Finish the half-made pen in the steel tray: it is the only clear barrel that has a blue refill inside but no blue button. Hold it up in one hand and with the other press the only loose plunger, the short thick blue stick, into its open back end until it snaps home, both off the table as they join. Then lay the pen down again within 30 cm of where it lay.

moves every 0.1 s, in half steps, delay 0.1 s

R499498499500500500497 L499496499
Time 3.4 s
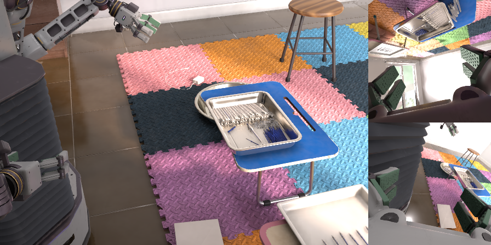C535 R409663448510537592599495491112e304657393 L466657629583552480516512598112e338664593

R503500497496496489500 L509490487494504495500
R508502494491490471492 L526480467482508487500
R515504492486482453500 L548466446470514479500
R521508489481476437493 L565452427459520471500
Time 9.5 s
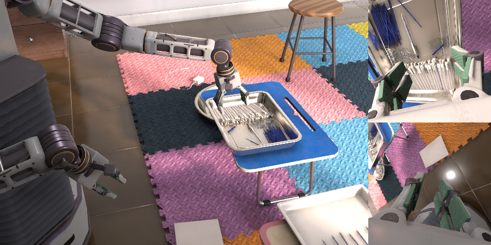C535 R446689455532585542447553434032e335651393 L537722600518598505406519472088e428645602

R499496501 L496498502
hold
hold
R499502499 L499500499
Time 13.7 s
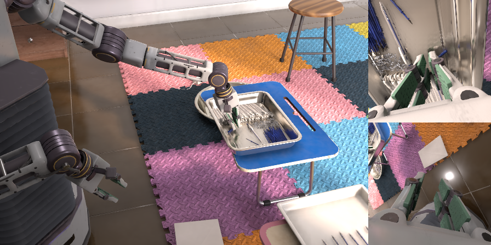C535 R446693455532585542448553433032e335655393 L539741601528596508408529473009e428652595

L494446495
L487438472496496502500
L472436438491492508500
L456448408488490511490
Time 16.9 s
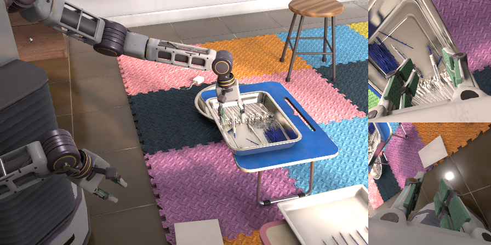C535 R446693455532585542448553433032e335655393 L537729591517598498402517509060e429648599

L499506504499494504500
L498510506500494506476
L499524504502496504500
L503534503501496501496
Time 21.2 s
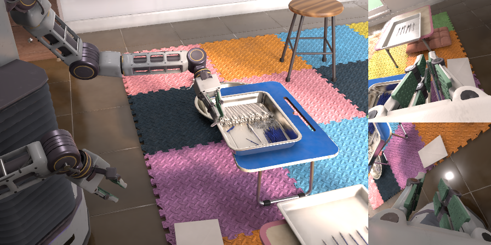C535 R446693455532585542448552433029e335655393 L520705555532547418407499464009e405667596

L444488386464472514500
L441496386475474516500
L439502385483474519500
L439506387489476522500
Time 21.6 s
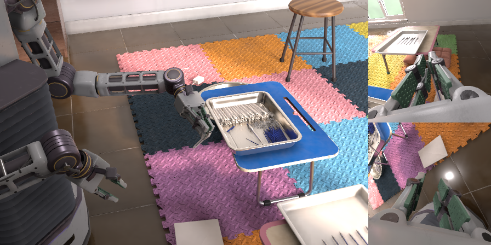C535 R446693455532585542448552433029e335655393 L508703531545533417418480447009e384678582

L440510390499484528500
L441510397509492535500e471506469
R500500506 L442510403517500541500e498504472
R505508515 L440514402523506550500e524504470
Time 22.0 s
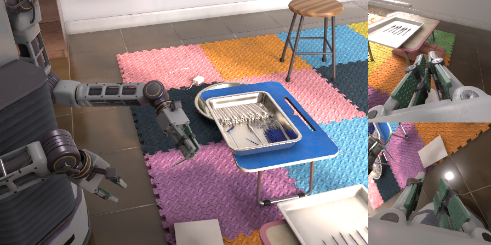C535 R446693455532585542448552433029e335655393 L495706508545545423430464438009e371681573

R510516528 L439516400527510554500e547502465
R515526540 L436516398530512556500e565500454
R520530550 L436516398530514553500e574496443
R519530548501500499500 L442512406527516548500
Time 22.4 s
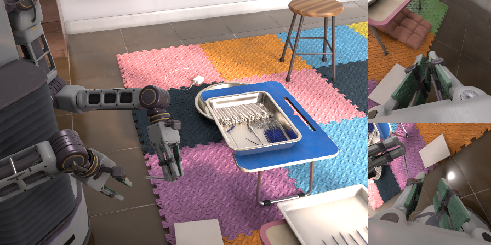C535 R449698462532585542448552433029e338656397 L482710486517572433443452434009e378682565

R515524540 L453510423519516539500
R510518531 L462506440513516528500
R508512521 L474504461508512518500
L486498480505506510500
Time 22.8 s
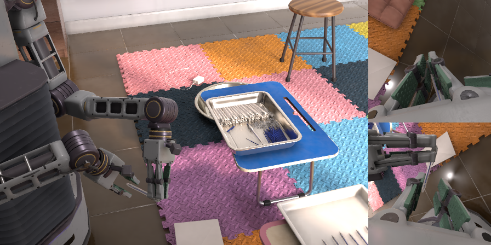C535 R452704471532585542448553433029e343659404 L472712470489582444448447433009e392679552

R500498503
hold
L499498501
hold
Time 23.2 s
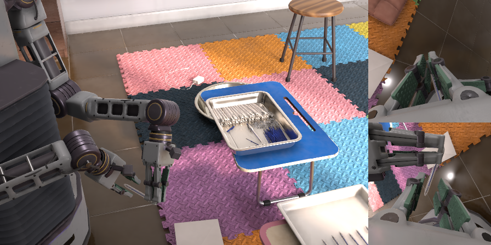C535 R453704471532585542448553433029e343659404 L471712469488582445449447432009e393679552

hold
L500498500
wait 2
R499498501 L499498501
R502504504
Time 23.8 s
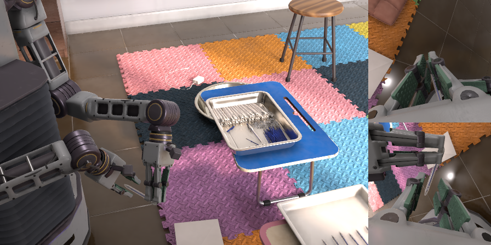C535 R453704471532585542448553433029e343659404 L471713469488582445449447433009e393679552

R506514508500502500496
R509522511 L500496500
R509526514500502500495
R509526514
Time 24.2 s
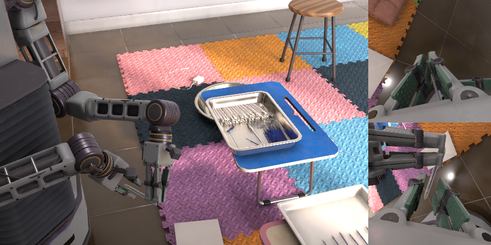C535 R454708473532585542448553433024e344660406 L472713469488582445449447433009e393679552

R509522514
R506516508
R503510505
R502502504
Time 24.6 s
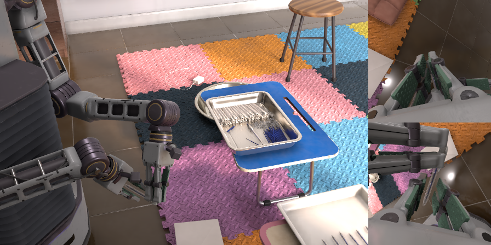C535 R456713475532585542447553434023e346661409 L472713469488582445449447433009e393679552

hold
hold
R499496499500500500488
hold
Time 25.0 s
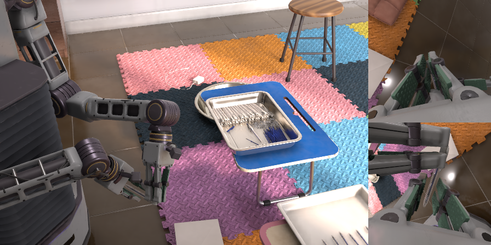C535 R456713476532585542447553434023e347661409 L472713469488582445449447433009e393679552

hold
hold
R500498500500500500489
hold
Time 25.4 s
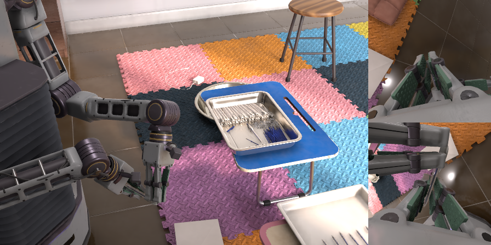C535 R456714475532585542447553434009e347661409 L472713469488582445449447432009e393679552

hold
hold
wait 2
L497498500500500500515
hold
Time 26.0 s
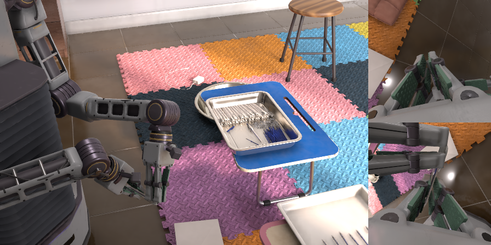C535 R456714475532585542447553434009e347661409 L472713469488582445448447433009e393679552

hold
L500496500
L507488507500498500500
L519478517503496500500
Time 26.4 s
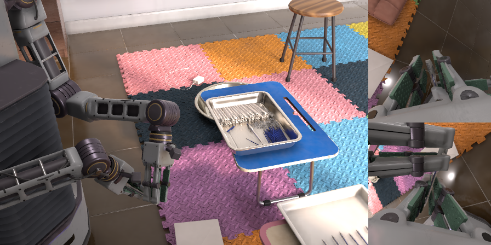C535 R456713476532585542447553434008e347661410 L472713469488582445449447432024e393679552

L534472543510490501500
R497496500 L549474578516480503500
L557482604523470504500
L558494613526466504500e523494526
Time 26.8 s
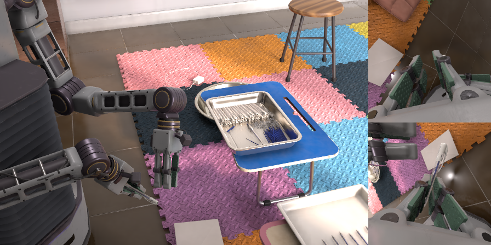C535 R456713476532585542447553434008e347661409 L480708482492587451458453423024e397678555

L555500613526466504497
L555504616526464501500
L555506619527462500500
L552508616524462500500
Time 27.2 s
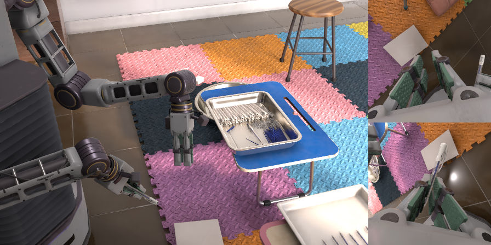C535 R456713476532585542447553434008e347661409 L493709507502595468482468407021e401677561

L554506614524462497500
L555508616524462494500
L555510616522462493500
L552510616521462492497
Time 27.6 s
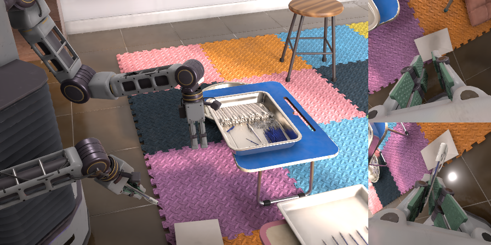C535 R456713476532585542447553434008e347661409 L505711532510598486509485402021e405675568

L552510613521462489500
L554512614521462489500
L554514614519462488500
L554516617519462485500
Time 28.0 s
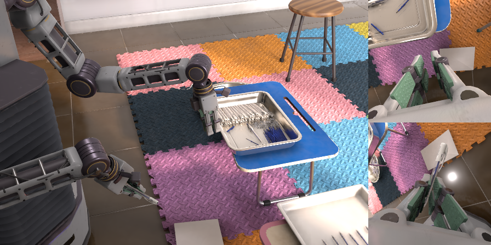C535 R456713476532585542447553434008e347661409 L517714557518598504536498407018e408673574

L554516614519462482500
L554516614517464481500
L552518613516464479497
L551522615517464478500
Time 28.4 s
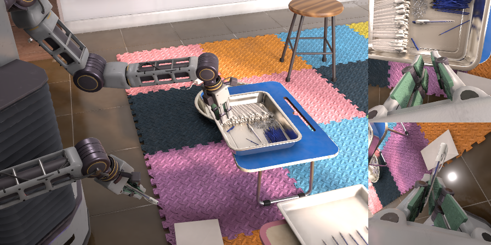C535 R456713476532585542447553434008e346661409 L529719582526594523560503420018e413670578

L545534596514470481500
L534548570510478485500
L520554544508486488500
L508548518504494493500
